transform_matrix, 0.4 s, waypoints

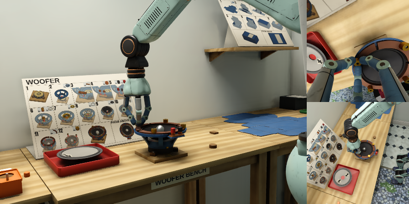R 534 192 113, 0 0 -100, -84 -54 0, 11, tips 0 -14 146, 11 6 146, -13 7 147. Base. Camera -349 746 321, 81 -57 -14, -58 -82 -3
matrix: 0.536 -0.844 0.000 0.534 -0.844 -0.536 -0.003 0.192 0.002 0.002 -1.000 0.113; gripper: 0.011; thumb: 0.000 -0.014 0.146; index: 0.011 0.006 0.146; middle: -0.013 0.007 0.147
base: 0.000 0.000 0.000

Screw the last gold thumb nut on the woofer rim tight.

matrix: 0.539 -0.843 0.000 0.534 -0.843 -0.539 -0.003 0.193 0.003 0.001 -1.000 0.113; gripper: 0.021; thumb: 0.000 -0.018 0.146; index: 0.015 0.008 0.146; middle: -0.016 0.010 0.147
